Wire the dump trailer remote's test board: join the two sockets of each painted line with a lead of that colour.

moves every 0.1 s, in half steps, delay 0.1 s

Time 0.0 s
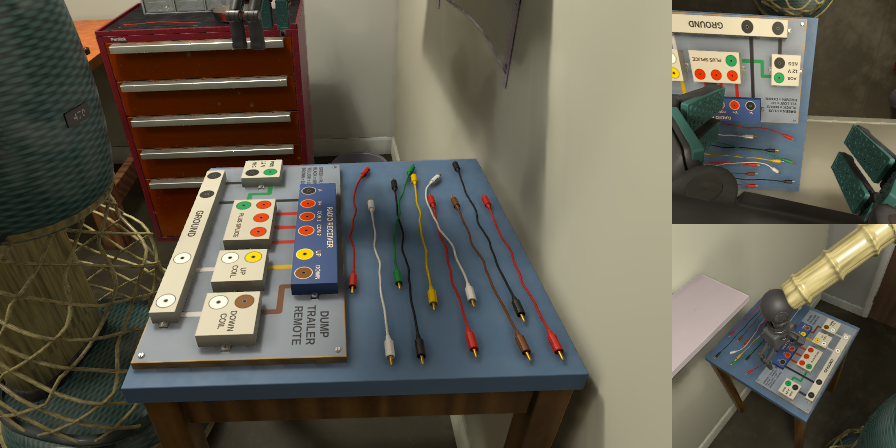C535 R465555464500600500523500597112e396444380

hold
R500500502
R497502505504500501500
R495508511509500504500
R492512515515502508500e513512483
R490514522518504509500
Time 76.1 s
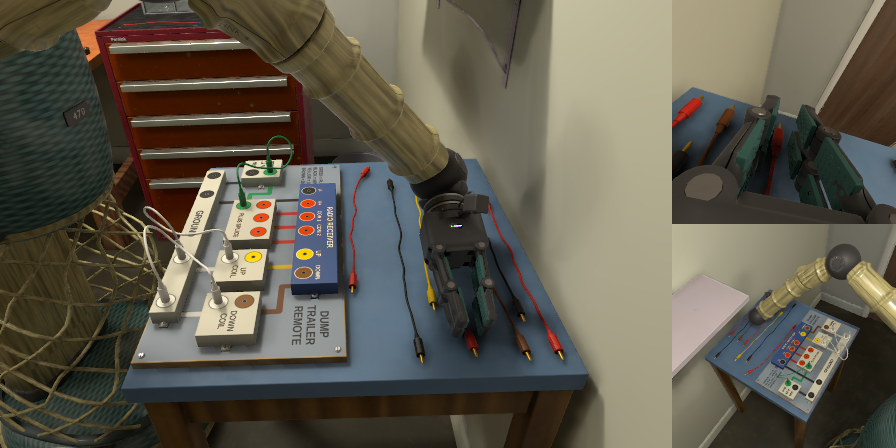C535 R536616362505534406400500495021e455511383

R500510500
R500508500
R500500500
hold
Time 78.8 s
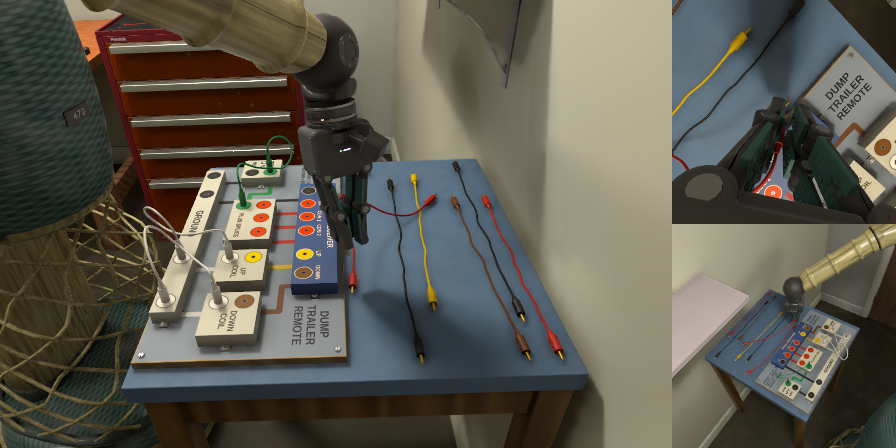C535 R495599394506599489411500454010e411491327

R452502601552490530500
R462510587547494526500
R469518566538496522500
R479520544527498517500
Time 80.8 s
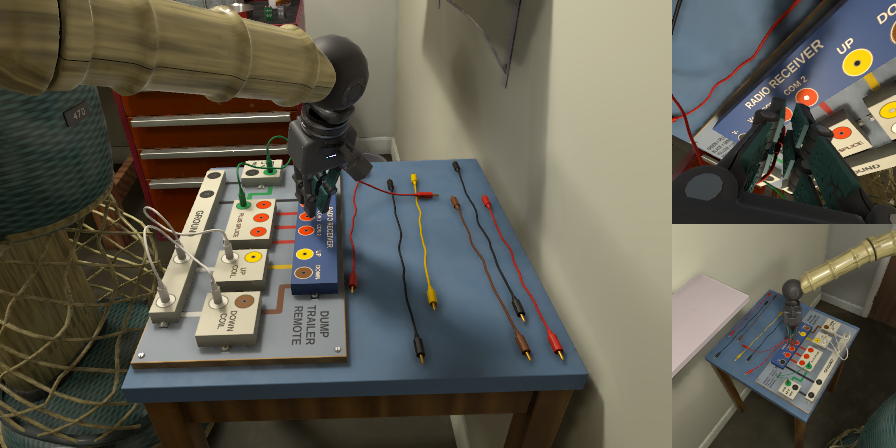C535 R485603416483594530414500449010e414509319

hold
hold
hold
hold
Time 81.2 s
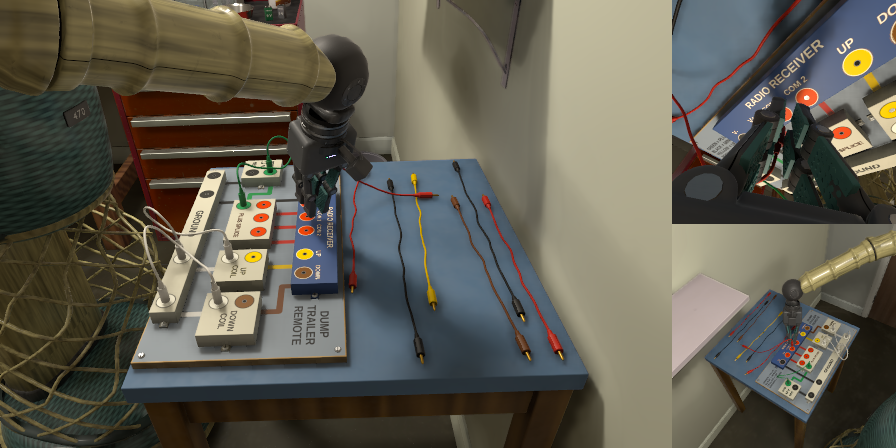C535 R485603416483594530414500449010e414509319

hold
R498502501
R495506503
R495508503
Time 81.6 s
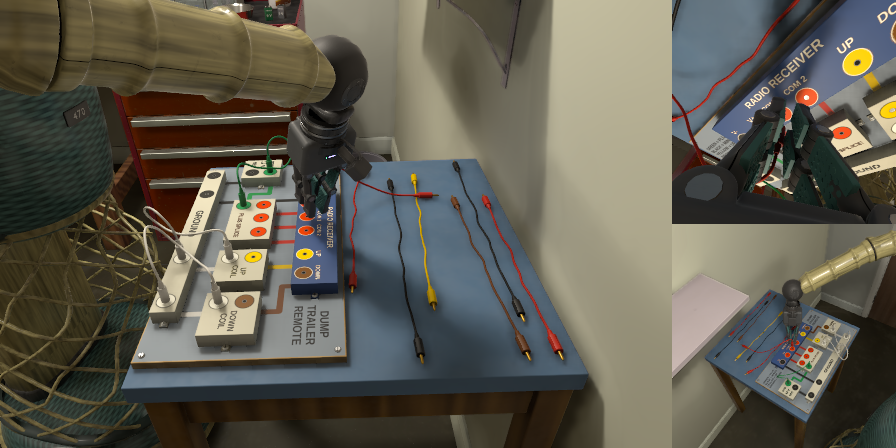C535 R484604416482594530414500449010e414509319

R495508503
R495510503
R498510501e501510496
R500510500
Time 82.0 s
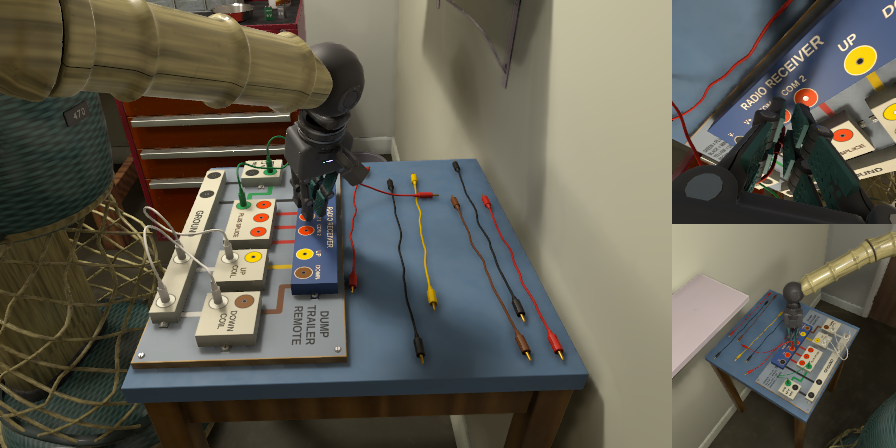C535 R483606417483594530414500449010e414510318

R500512500
R500512502
R500518502
R500522502
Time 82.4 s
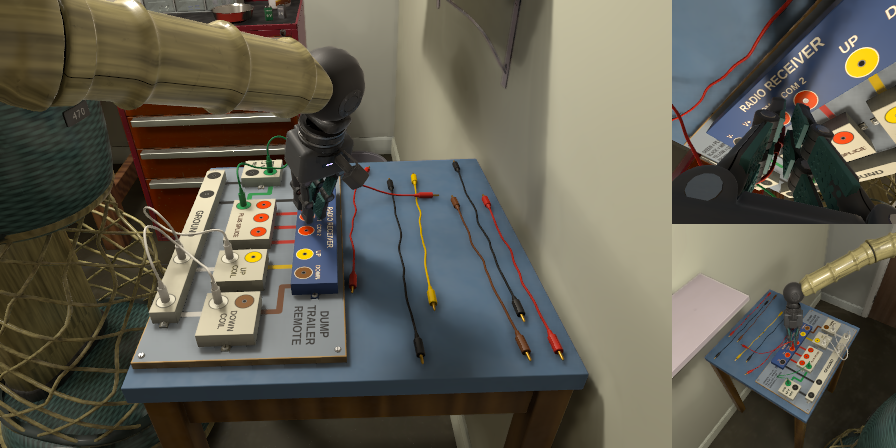C535 R483606416482594531414500449010e415511318

R502500500500500500500
R500500502498500500500
hold
hold
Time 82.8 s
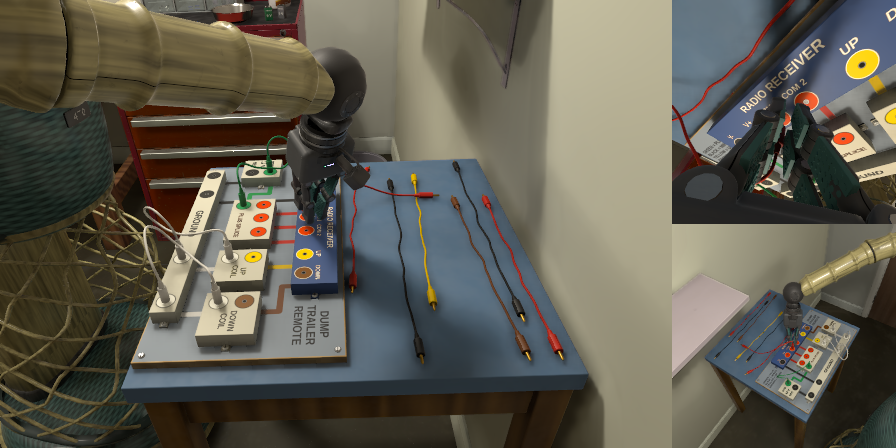C535 R483606417482594530414500449010e415511318

hold
hold
hold
R500502500499500498500
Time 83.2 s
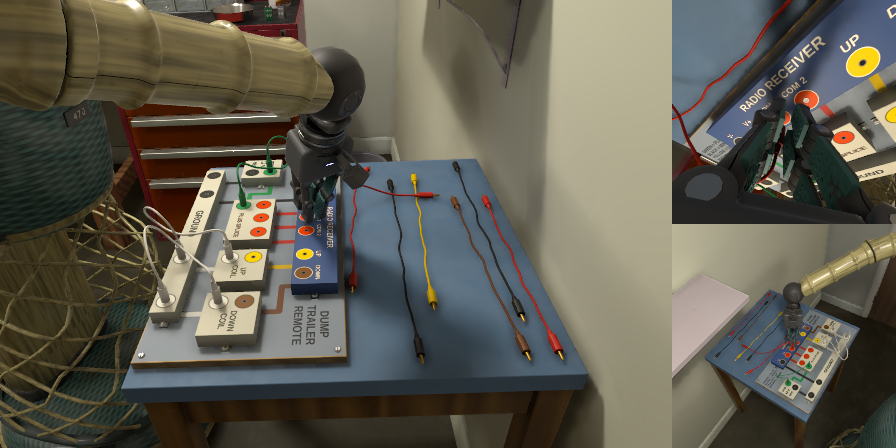C535 R483606417482594530414500449010e415511318

R500504500
R500506500
hold
hold
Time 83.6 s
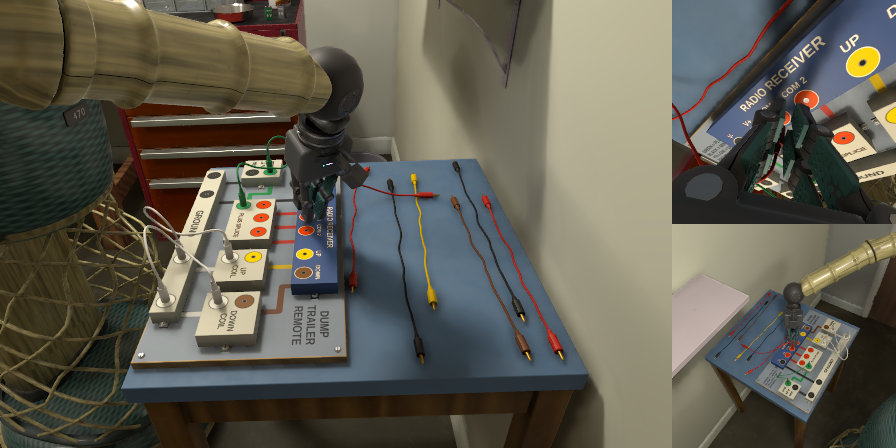C535 R483606417483594531414501449010e414511318

hold
hold
R498506500
hold
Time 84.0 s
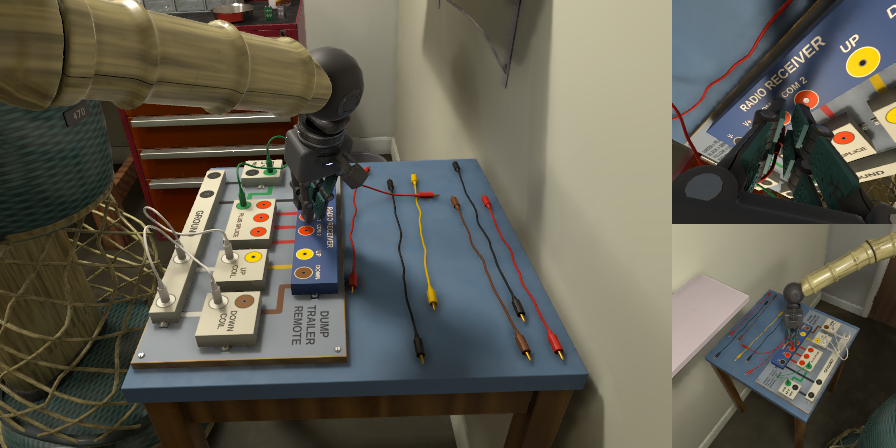C535 R483606417483594531414501449010e414511318

R500506502
hold
R501506502
hold
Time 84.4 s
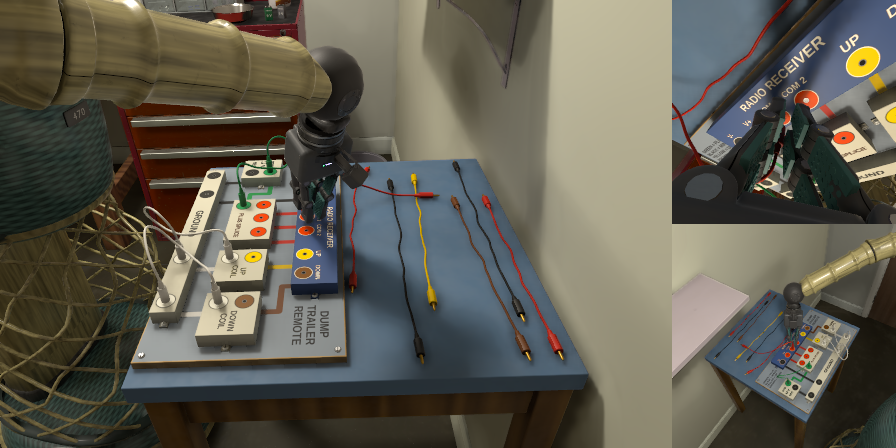C535 R483606417483594530414500449010e414511318

R502504500
hold
R502506499
hold
R501506496
R499506496
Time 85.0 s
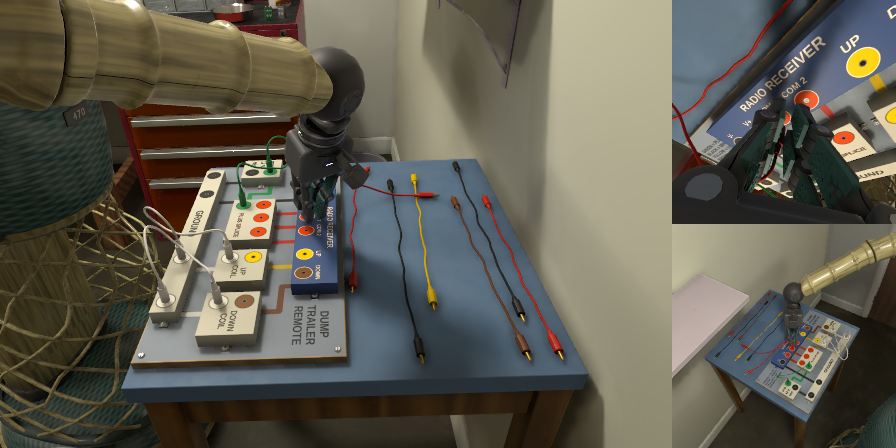C535 R483606417482594531414500449010e414511318

R499506498
R496504499
R496506501
hold
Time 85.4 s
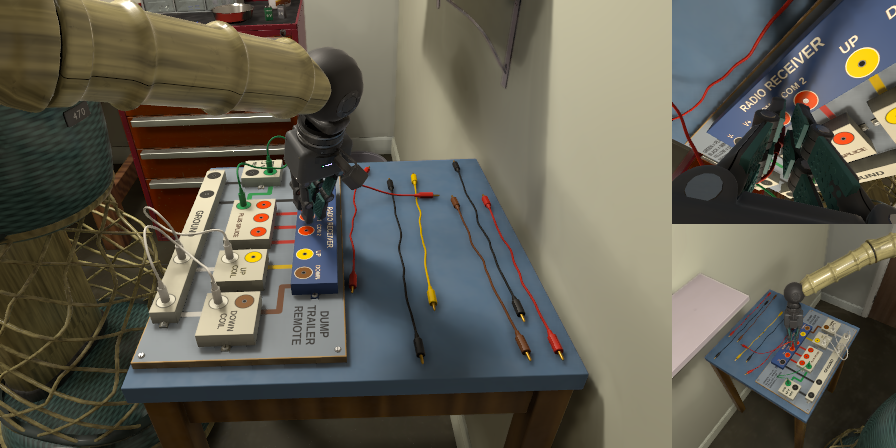C535 R483606416483594531414501450010e414511318

R495506503498500501500
R495506505
R496506507
R498506508
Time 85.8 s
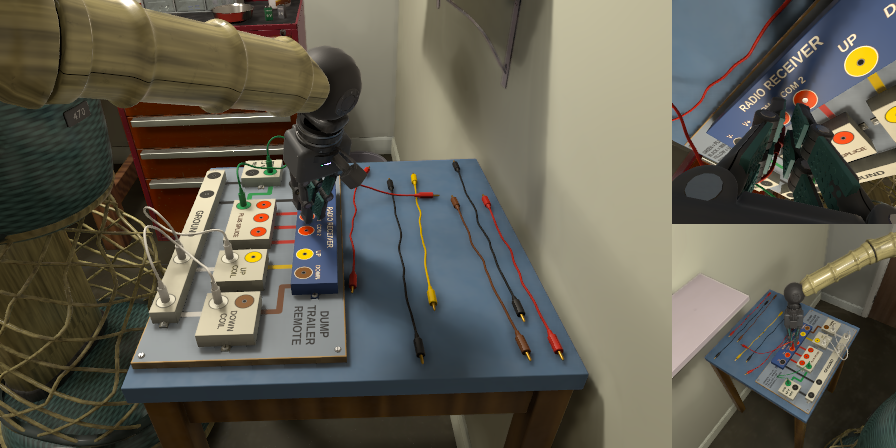C535 R483606417484594530413501450010e414510318

hold
R502506507
R503506505
R505506503
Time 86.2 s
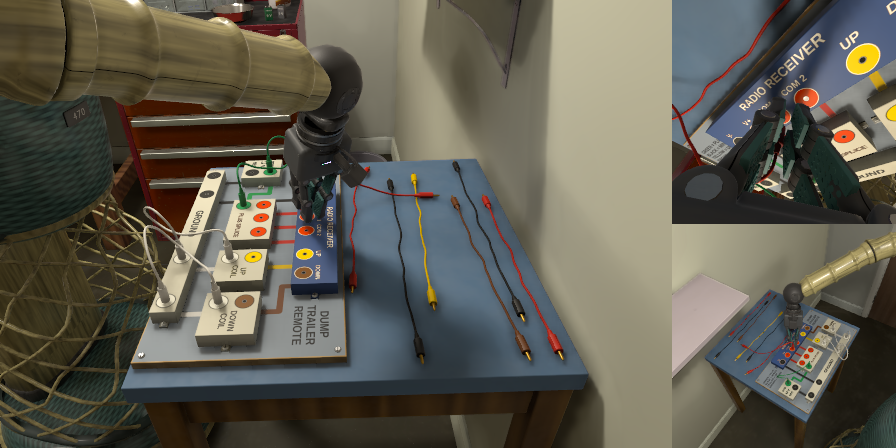C535 R483606417483594530414500449010e415510319

R506506500
hold
R505506495
R506504493
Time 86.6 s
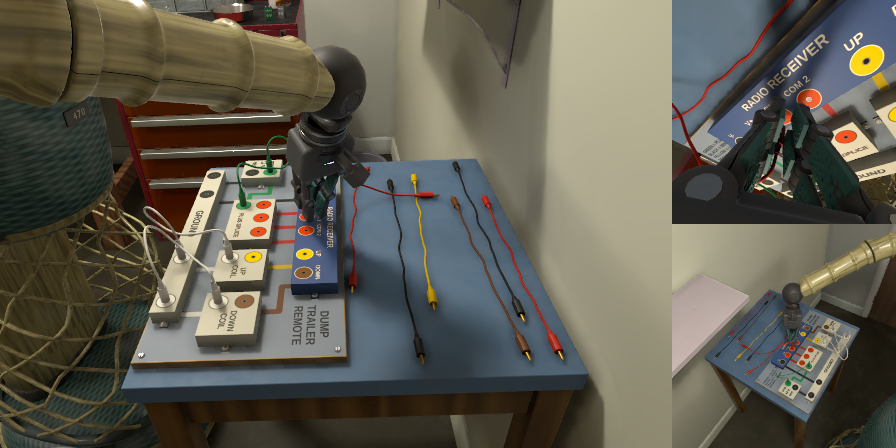C535 R484606417482594530414500449010e415511319

R504506493
R501506494
hold
R498500501
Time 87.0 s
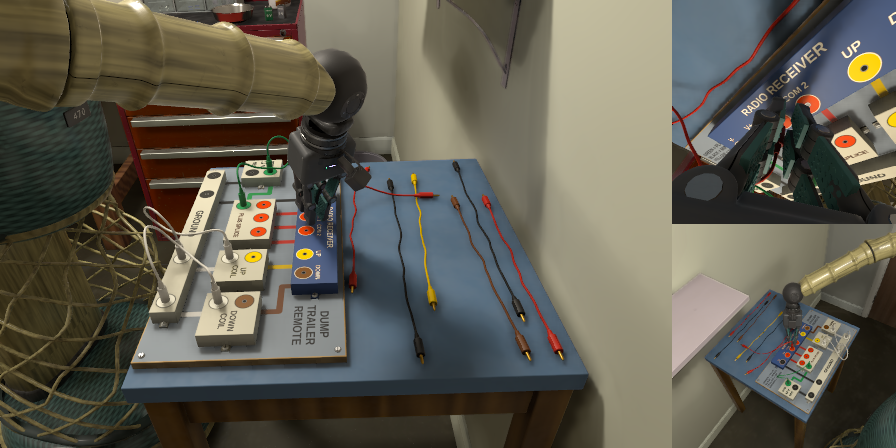C535 R484607416483594530414501450010e415511318

R498502501
R500506502500500500500
R500508500
R500508500
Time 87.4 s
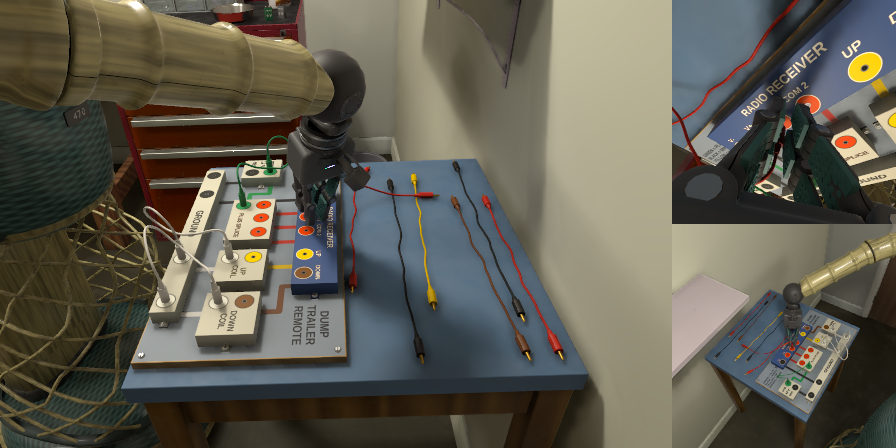C535 R484608416484594530413501450010e415511318

R500508500500500498500
R500510502
R500512502
R500510502500500500500
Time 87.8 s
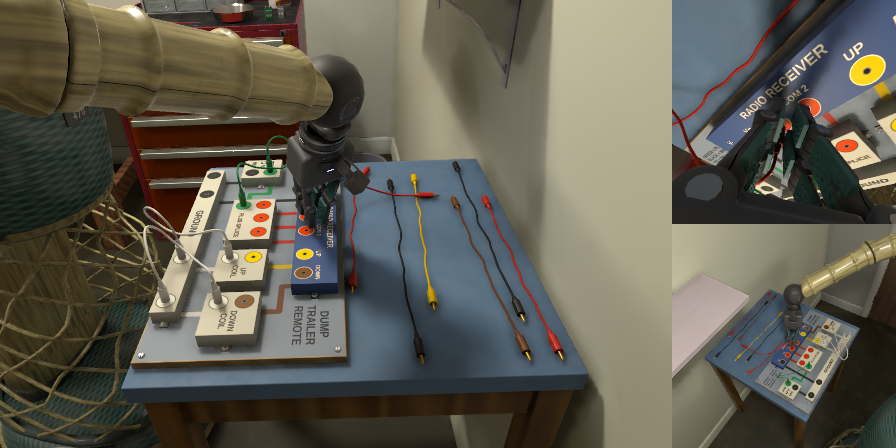C535 R484609416484594531413502450010e415512318

R500510502
R500512502
R500514502500500500500
R500516502
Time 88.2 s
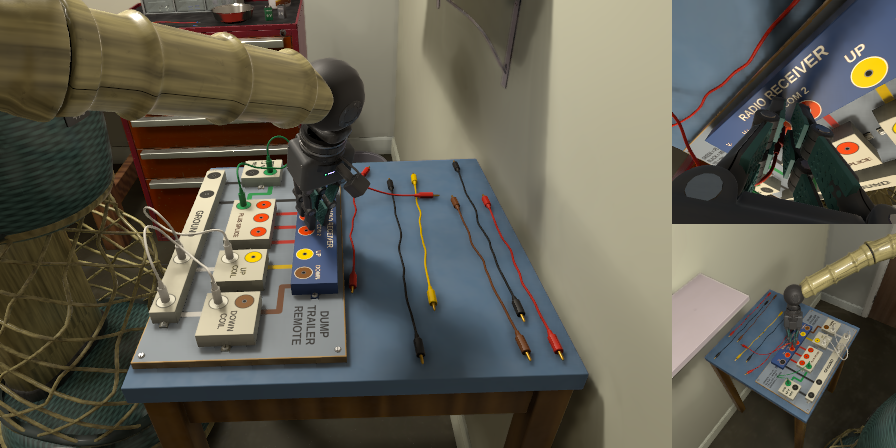C535 R484610416484594531413502450010e415513318

R500516502500500502500
R498518501
R498518501500500502500
R498518501500500502500
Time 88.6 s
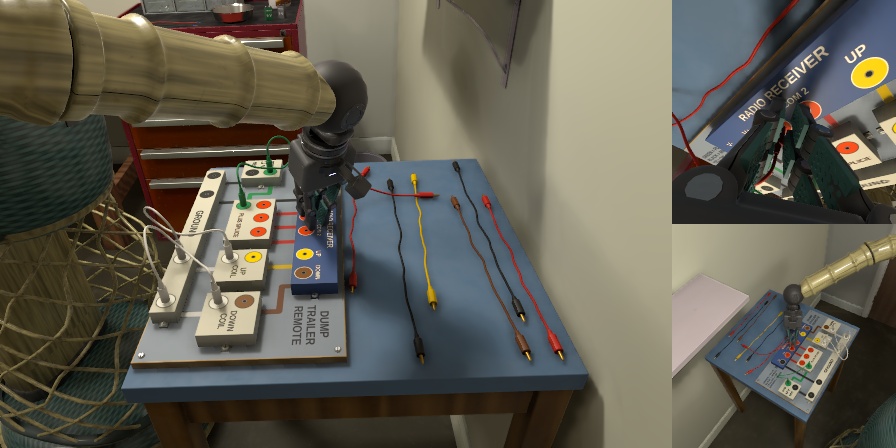C535 R484610416483593532413501450010e415514318

R498518501501500502500
R502500500500500500500
hold
hold
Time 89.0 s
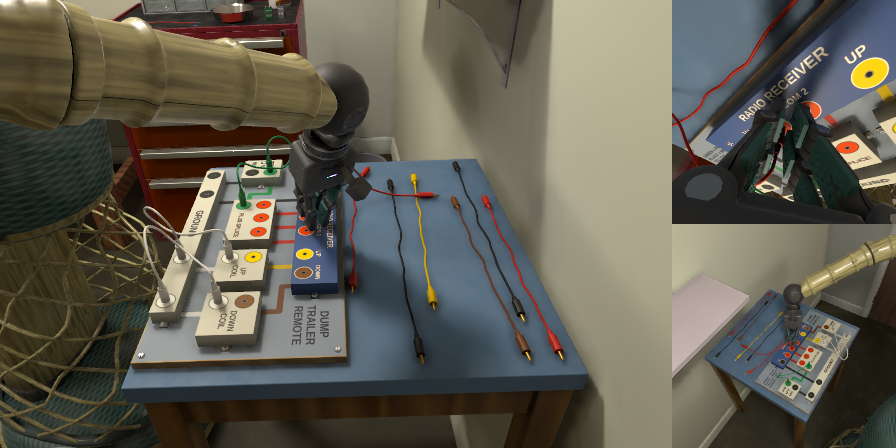C535 R484610416482593533413501450010e415514318

hold
hold
R502504500502500500500
R500512498506500501500
R502514500502500500500
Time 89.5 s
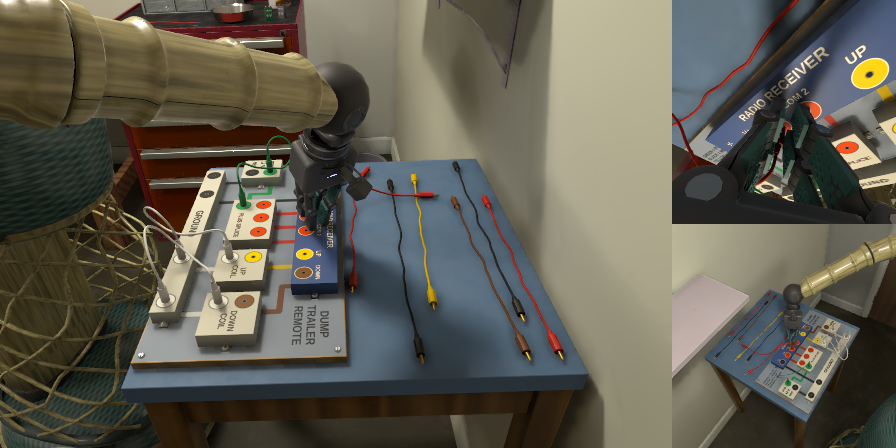C535 R484610416481592533413501450010e415515317

R500516502493500496500
R500518502494500492500
R498520500502500492500
R500522498504502499500
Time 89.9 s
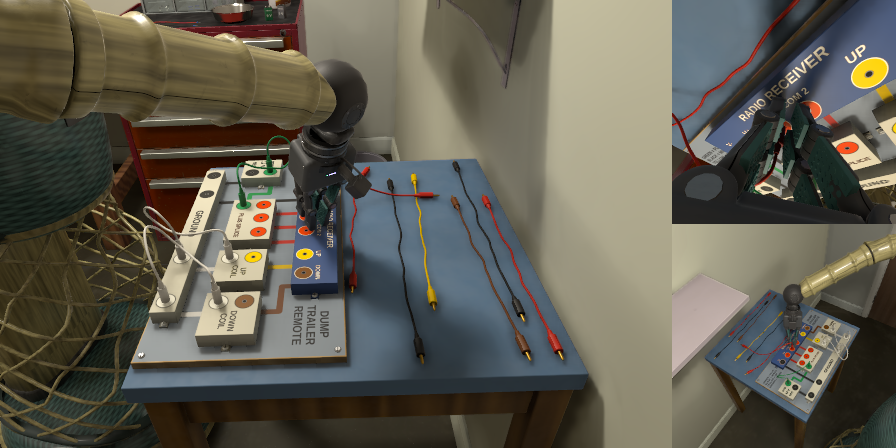C535 R484610416484593532414502450010e414514317

R502522500496502507500
R503522503494500509500
R501520502498500500500
hold
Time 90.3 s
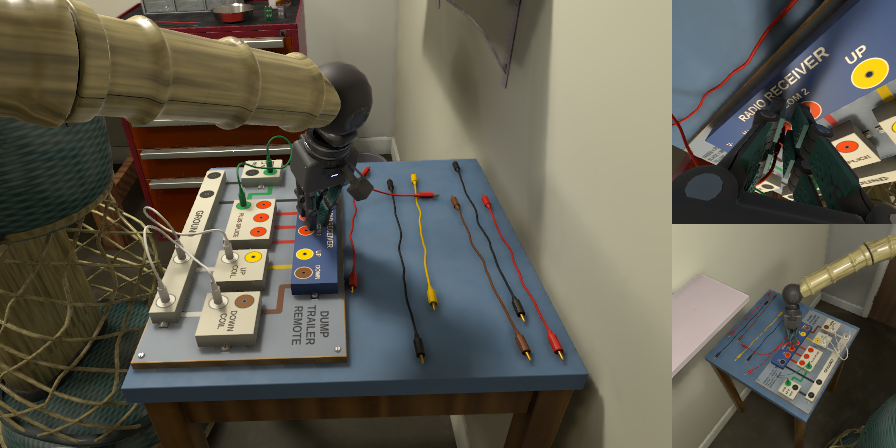C535 R485610416480593532414499450010e416514318

R500520500
R500520500499500498500
hold
hold
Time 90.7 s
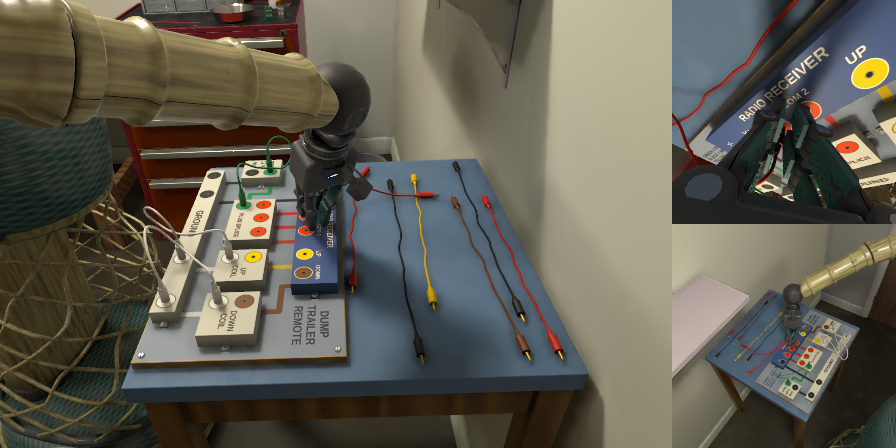C535 R484610416482593533413501450010e415514318

R502502500500500500500
R502504500498500500510
hold
R500504500
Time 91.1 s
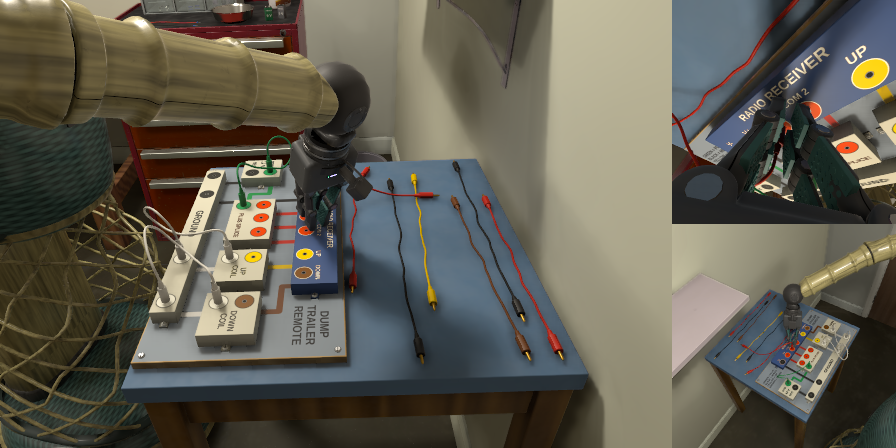C535 R485610416482593532414501450017e416513318

hold
R498502500
R503484497499500498500
R506458491497496497500
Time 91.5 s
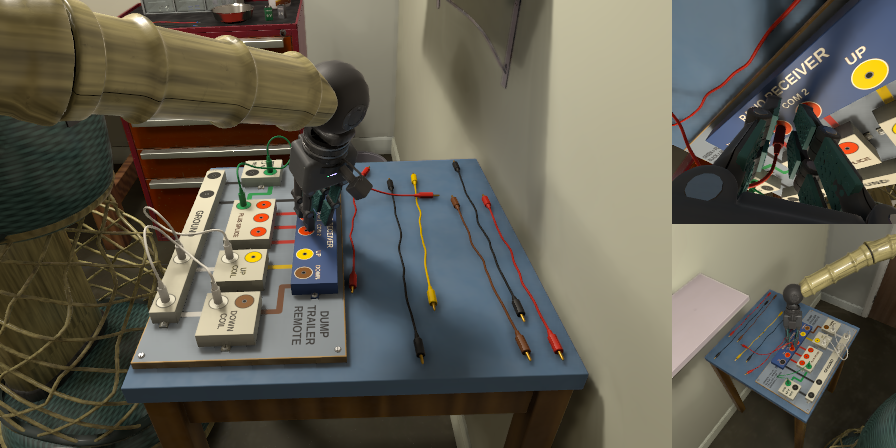C535 R485610416482593532414501450020e415512318

R506426493488490491500
R504406499477482484500
R503402511467476477500
R505412520460472471500
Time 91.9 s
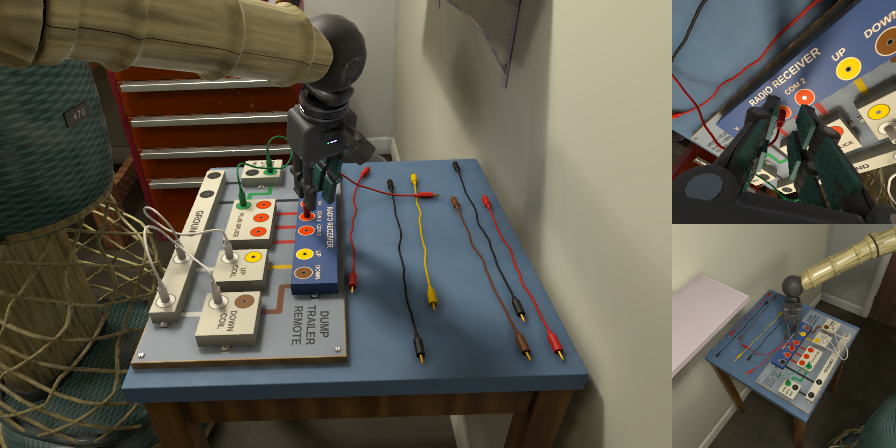C535 R486593415489597520419502442020e412497324

R510436527457470465500e501406572
R515458531458470461516e504416575
R522480534461472459500e511428581
R530496538464472456500
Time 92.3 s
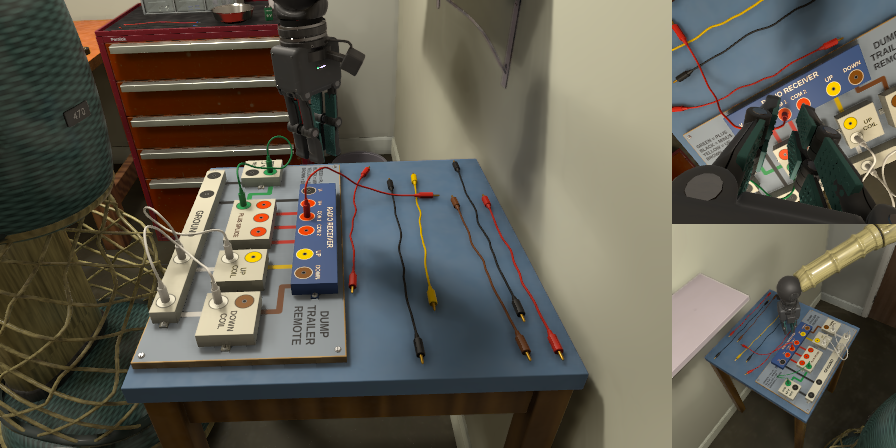C535 R489581420514598489434501425035e413479340

R539512541468472455500
R548522541472472456500
R556530541475472459500
R564534543479470460500
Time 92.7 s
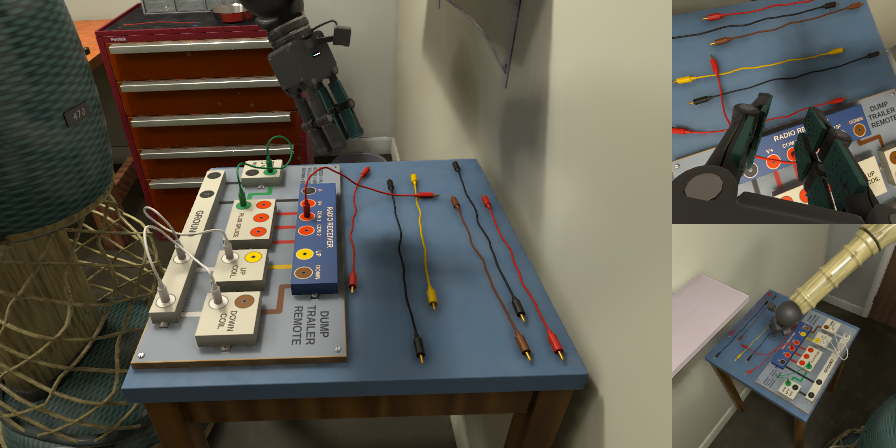C535 R498584429548584474451500413036e420471358

R567538544483470461500
R570544542489468462500
R572548541490468465500
R571552536492468467500
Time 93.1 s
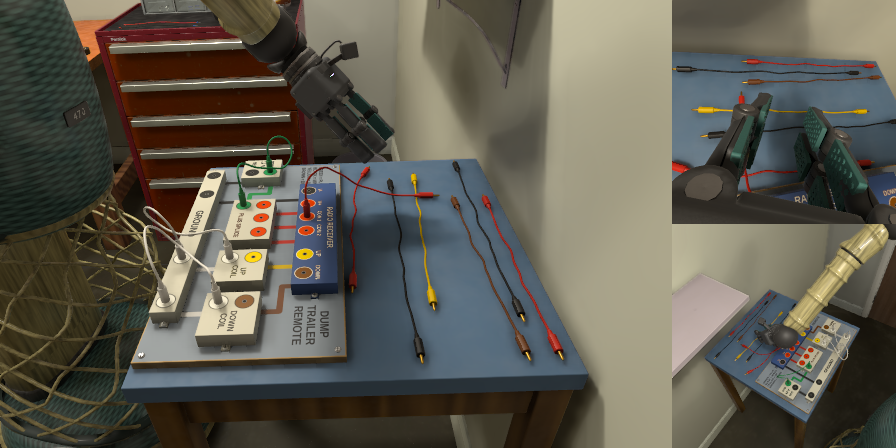C535 R513592437574564479472500404036e432478369

R567560535496470468500
R560568531497472470500
R546570524498476475500
R531564516500480482500
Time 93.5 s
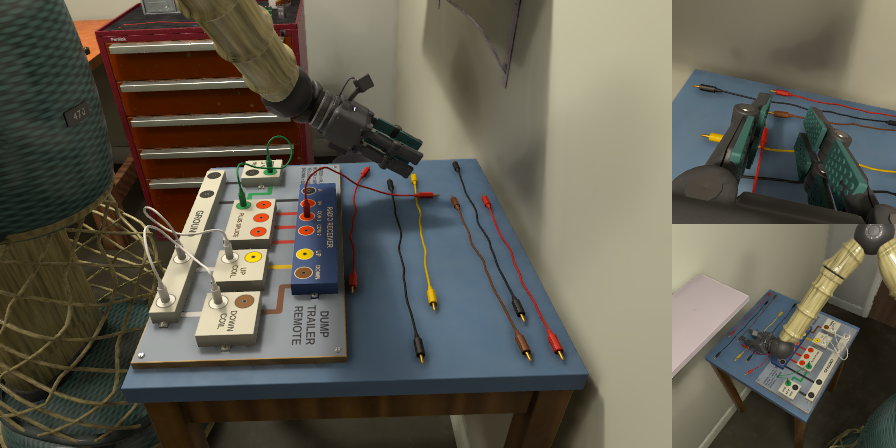C535 R527604445589545494493500400036e444496370

R517546508501488486500
R507532504500492492500
R501518502
hold
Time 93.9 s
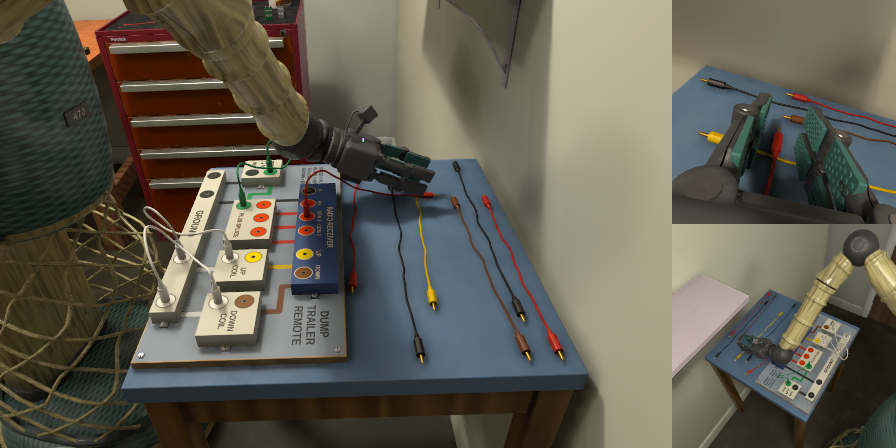C535 R531613447593537501502500400036e447505368

hold
hold
hold
R500502498
hold
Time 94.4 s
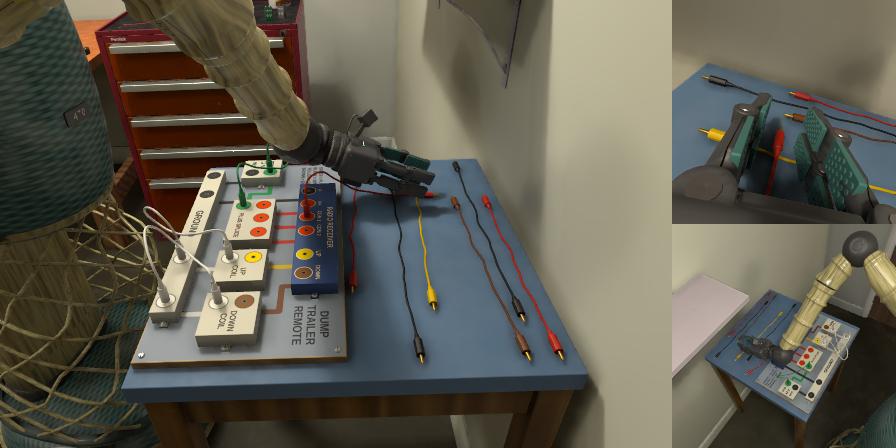C535 R531613447593537502502500400036e447505368

hold
hold
R502502500500500498489
R504506499501500496500
R504510499501500496500
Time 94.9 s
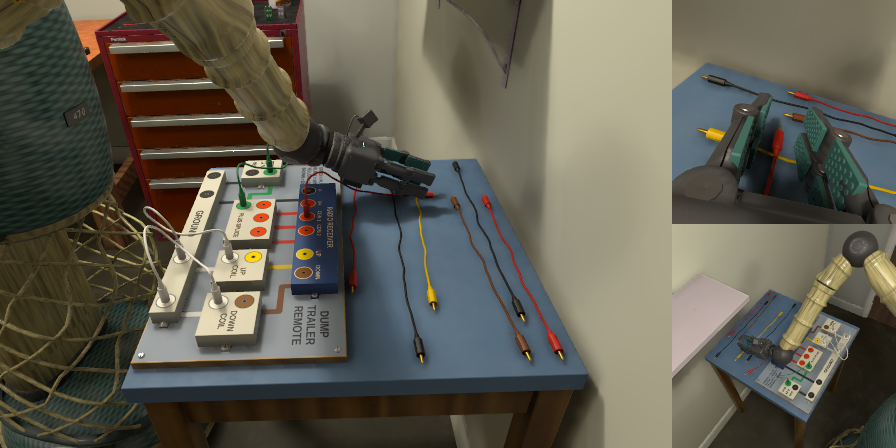C535 R531614446593536502502500400025e448506367

R504510499499498496500
R504508501
R502510500500500498500
R500510500
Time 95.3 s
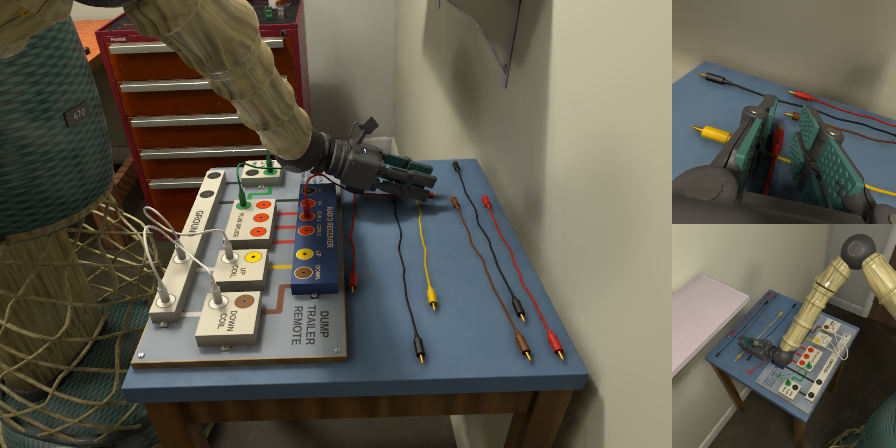C535 R532616446594534502502500400025e449509367

R500512500
R500512500
R500500500
hold
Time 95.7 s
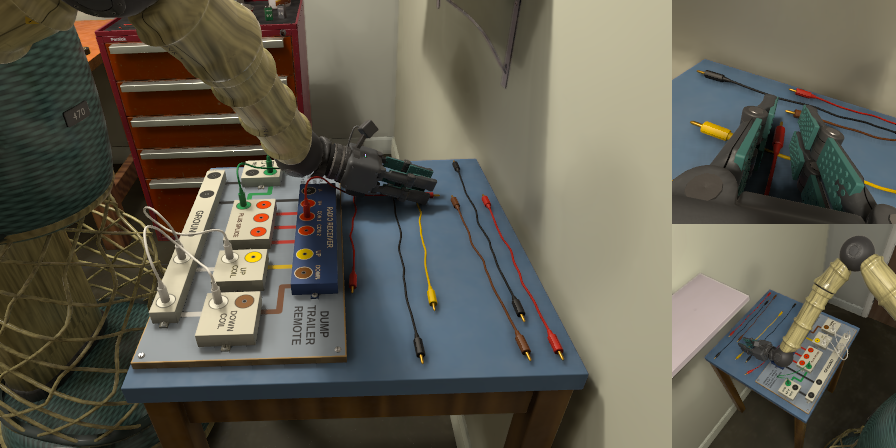C535 R532617446594533502502500400025e449510367

hold
hold
hold
hold
R500500502500500500490
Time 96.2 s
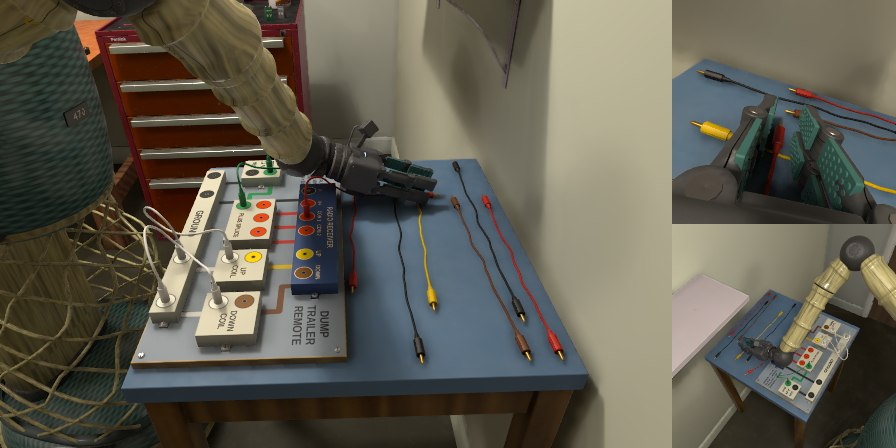C535 R532617446594534502502500400025e449510367

R500500502500500500475
hold
hold
hold
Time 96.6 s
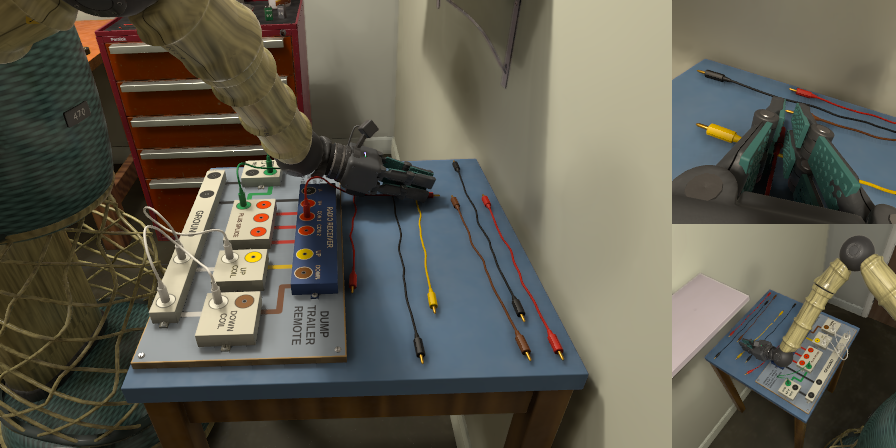C535 R532617446594534502502500400010e449510367

hold
R493484496500504508500
R483468494500508516500
R466452489500510527500
